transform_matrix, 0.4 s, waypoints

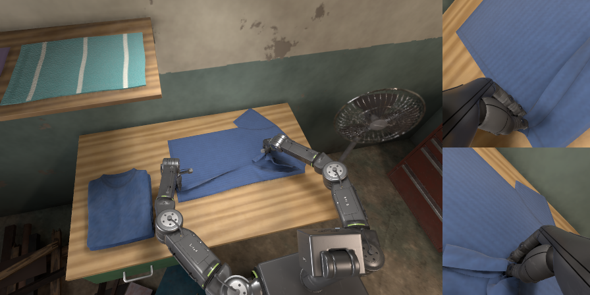R 710 -169 28, -10 0 -100, 99 -4 -10, 0, tips 13 33 105, 19 43 106, 3 42 105, -10 38 103, -24 40 92. L 615 316 31, -50 2 -87, -87 3 50, 0, tips 14 -32 106, 19 -42 106, 5 -43 106, -10 -38 103, -24 -40 92. Base. Camera 3 295 1202, 55 -17 -82, -26 -97 2
right matrix: 0.037 0.994 -0.099 0.710 0.999 -0.037 0.004 -0.169 0.000 -0.099 -0.995 0.028; gripper: 0.000; thumb: 0.013 0.033 0.105; index: 0.019 0.043 0.106; middle: 0.003 0.042 0.105; ring: -0.010 0.038 0.103; little: -0.024 0.040 0.092
left matrix: -0.036 -0.867 -0.497 0.615 -0.999 0.032 0.018 0.316 0.001 0.497 -0.868 0.031; gripper: 0.000; thumb: 0.014 -0.032 0.106; index: 0.019 -0.042 0.106; middle: 0.005 -0.043 0.106; ring: -0.010 -0.038 0.103; little: -0.024 -0.040 0.092
base: 0.000 0.000 0.000

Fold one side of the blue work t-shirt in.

right gripper: 0.035; thumb: 0.012 0.012 0.105; index: 0.018 0.068 0.106; middle: 0.004 0.064 0.106; ring: -0.013 0.069 0.103; little: -0.024 0.068 0.092
left gripper: 0.036; thumb: 0.012 -0.010 0.105; index: 0.018 -0.067 0.106; middle: 0.003 -0.064 0.106; ring: -0.013 -0.069 0.103; little: -0.024 -0.068 0.092
